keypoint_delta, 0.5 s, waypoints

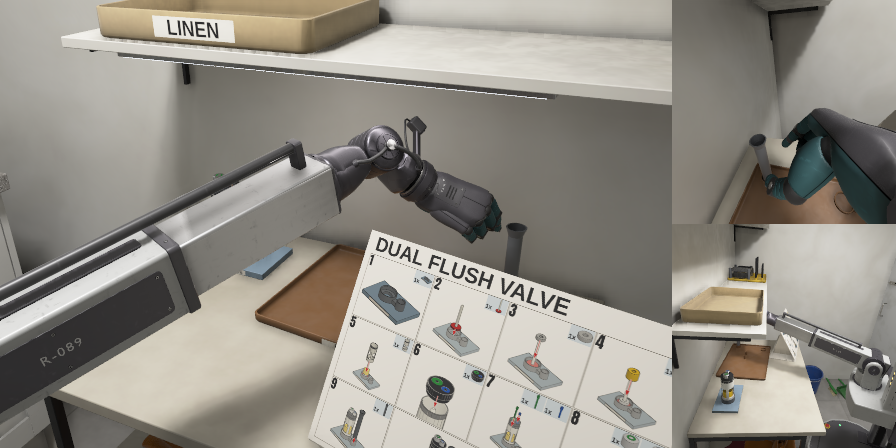R 225 463 936, 38 75 54, 82 -1 -57, 25, tips 15 17 122, 15 78 123, 6 36 87, -8 31 78, -18 32 70. Base. Camera 661, -1 44 90, 100 1 0

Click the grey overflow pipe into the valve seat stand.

R518502493512498498514498485t500500500i500500500m500500500r500500500l500500500 B500500500
